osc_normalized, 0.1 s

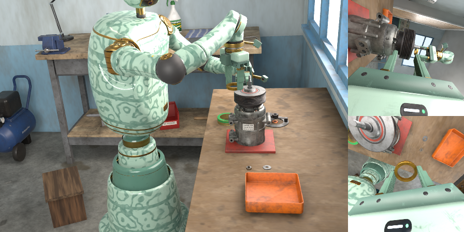R 481 -207 292, 0 0 -100, 68 -74 0, 57. L 504 27 200, 19 -98 0, 0 0 100, 44. Base. Camera 680 -1615 797, -27 88 -40, 96 26 -7

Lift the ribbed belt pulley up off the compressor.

[-0.021, -0.061, -0.131, 0.002, -0.003, -0.030, 0.18, 0.009, -0.106, 0.002, 0.000, 0.000, 0.000, 0.19, 0.000, 0.000, 0.000]
